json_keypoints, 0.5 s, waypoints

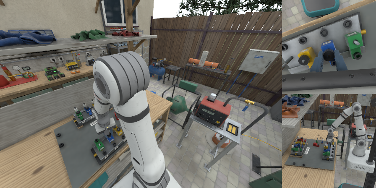R 412 56 133, 0 -1 -100, 9 100 -1, 26. Base. Camera -6 98 728, 65 -49 -58, -60 -80 0
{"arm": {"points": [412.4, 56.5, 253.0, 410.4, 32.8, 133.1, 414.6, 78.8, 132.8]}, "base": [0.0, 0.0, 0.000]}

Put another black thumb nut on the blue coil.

{"arm": {"points": [411.6, 56.2, 238.5, 410.5, 37.9, 118.5, 413.8, 74.8, 118.5]}, "base": [0.2, 0.0, 0.000]}
